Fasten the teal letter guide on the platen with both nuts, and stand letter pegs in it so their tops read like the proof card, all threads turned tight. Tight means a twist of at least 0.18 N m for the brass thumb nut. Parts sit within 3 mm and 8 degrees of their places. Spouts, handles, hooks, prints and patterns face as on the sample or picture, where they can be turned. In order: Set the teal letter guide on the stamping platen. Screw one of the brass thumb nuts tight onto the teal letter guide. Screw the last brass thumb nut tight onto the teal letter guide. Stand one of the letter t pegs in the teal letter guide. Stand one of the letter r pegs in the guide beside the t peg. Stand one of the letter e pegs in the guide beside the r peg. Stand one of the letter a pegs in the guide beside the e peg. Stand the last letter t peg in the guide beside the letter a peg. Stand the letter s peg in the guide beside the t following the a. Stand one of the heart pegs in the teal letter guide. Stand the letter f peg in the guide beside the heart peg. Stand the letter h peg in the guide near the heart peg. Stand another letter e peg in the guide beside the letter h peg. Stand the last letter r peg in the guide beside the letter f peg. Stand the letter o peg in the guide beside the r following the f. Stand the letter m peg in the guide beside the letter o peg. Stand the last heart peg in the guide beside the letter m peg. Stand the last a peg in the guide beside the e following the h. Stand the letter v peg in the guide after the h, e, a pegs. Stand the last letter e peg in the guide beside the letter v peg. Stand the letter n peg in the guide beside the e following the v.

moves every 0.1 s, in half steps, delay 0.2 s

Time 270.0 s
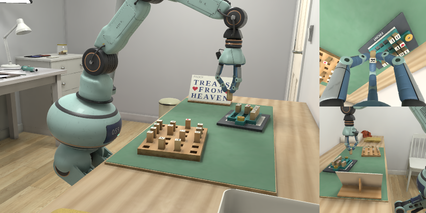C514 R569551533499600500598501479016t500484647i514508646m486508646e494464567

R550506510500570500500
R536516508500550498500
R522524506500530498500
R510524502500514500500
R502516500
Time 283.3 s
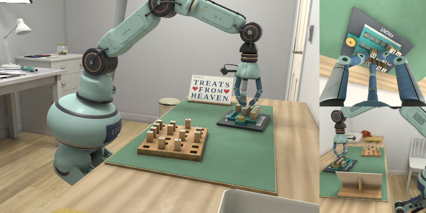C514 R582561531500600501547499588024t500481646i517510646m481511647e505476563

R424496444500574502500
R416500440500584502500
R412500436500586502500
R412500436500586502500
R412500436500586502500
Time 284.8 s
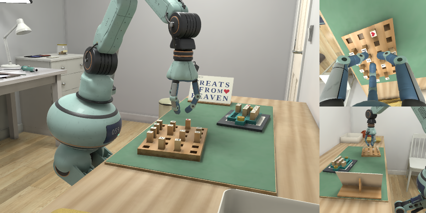C514 R517559484500600501543501409025t500480646i517510646m482511646e477460550

R490524492498510502500
R498518498
R502510500500500500500
hold
hold
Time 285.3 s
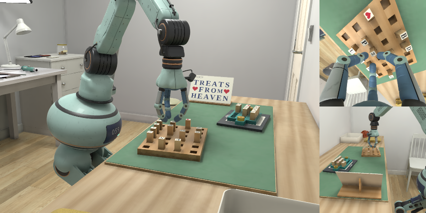C514 R511564479499600501521501402025t500480646i517510646m482511646e476462547

hold
R500504502
R500510502500502500500
R500518502
R500522502
R500520500
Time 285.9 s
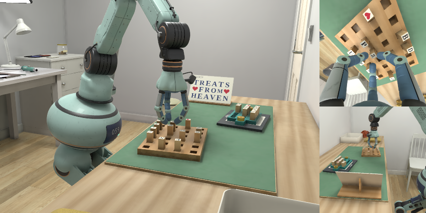C514 R511566479499600501521501402025t500480646i517510646m482511646e476462546

R498512500
R500506500
R500502500
hold
hold
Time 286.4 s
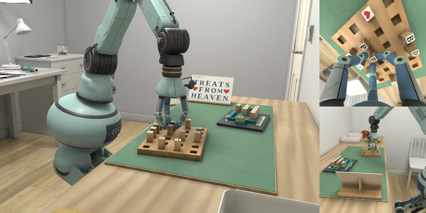C514 R511570480499600501520501402025t500480646i517510646m482511646e477463545

Rt500505500i496498500m504498500
hold
Rm504498500
Rt500502499i497498499m502498499
Rt500502499i496498498m503498498
Rt500503499i495497498m504497498
R500496500
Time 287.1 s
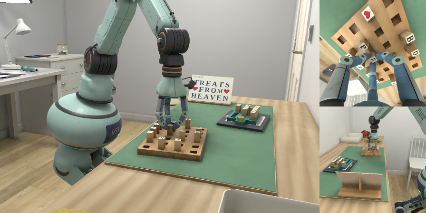C514 R511570480499600501520501402017t500484646i514508647m485509646e477463545

R500488500
R500472500
R500454500
R500440500i497499499
R502436502500502500500
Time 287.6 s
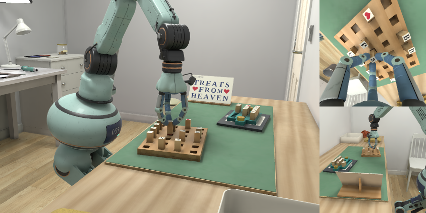C514 R511566480500600501520501402016t500484647i513507646m485508646e476462546

R514444508500508500500
R528462518500518500500
R546478532500532500500
R564492544500544500500
R578498554502554500500
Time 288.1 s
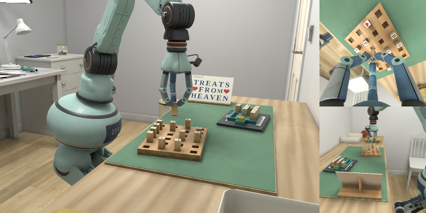C514 R514552482500600501514501401016t500484647i514508647m485508646e474458551

R584500558502558500500
R588500558500560500500
R588500558500562498500
R586500560500560498500
R584500560500560498500
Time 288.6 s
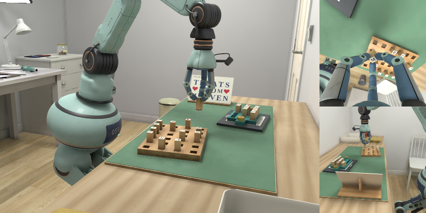C514 R537551498499600501459500409016t500484647i514508647m485508646e481459556

R586502558500560500500
R586500558500560500500
R586500560500562498500
R586500560500562498500
R580502556502558498500
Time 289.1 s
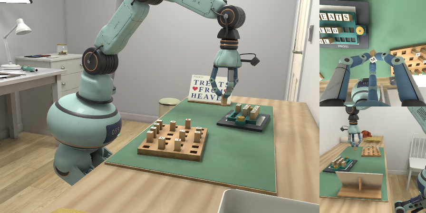C514 R561551514499600500416499446016t500484647i514508647m485508646e491465559

R570504548500550498500
R554510536500538500500
R536520524500524500500
R520526512500514498500
R506520504
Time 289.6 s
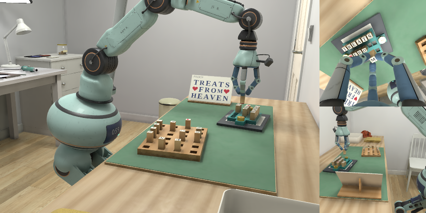C514 R580553527498600500401499489016t500484646i514508647m485508646e502473562

R500512500
hold
hold
hold
R500504500500504500500
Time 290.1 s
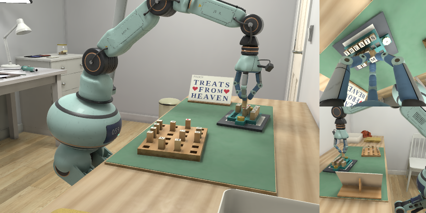C514 R581556528499600500400499493016t500484646i514508647m485508646e504475562

R500512500500508500500
R500522500500506500500
R500528500
R500528500
R500526500
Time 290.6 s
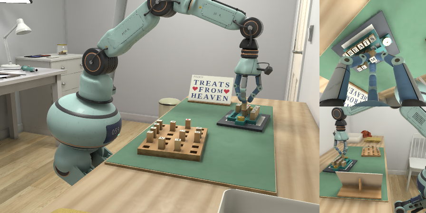C514 R581560528499600500400499497016t500484647i514508647m485508646e505476562

R500524500
R500520500
R500518500
R500516500
R500510500
